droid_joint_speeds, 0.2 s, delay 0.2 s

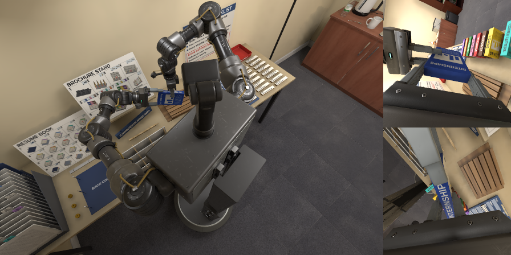R joints 112 34 -111 122 -69 15 -56, 439 -207 379, -7 9 -99, 79 -60 -11, 24. L joints 75 2 -85 61 -49 51 131, 485 -148 365, -53 -79 -29, 10 28 -95, 95. Torso joints 921. Base. Camera -107 215 1184, 34 -35 -87, -76 -65 -3

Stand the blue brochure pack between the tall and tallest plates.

[0.00, 0.00, 0.00, 0.00, 0.00, 0.00, 0.00, 0.60, -0.01, 0.01, 0.00, 0.01, 0.00, -0.01, 0.00, 0.23, 0.000, 0.000, 0.000, 0.00]
